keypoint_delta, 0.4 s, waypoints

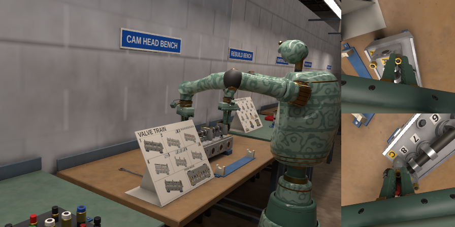R 368 339 1877, 0 100 0, -94 0 -35, 12. L 91 339 1583, 0 100 0, -43 0 90, 12. Base. Camera 534, 1 16 99, 100 -6 0

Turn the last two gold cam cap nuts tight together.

R501500500485499477512499521 L500500500521499489480499510 B500500500
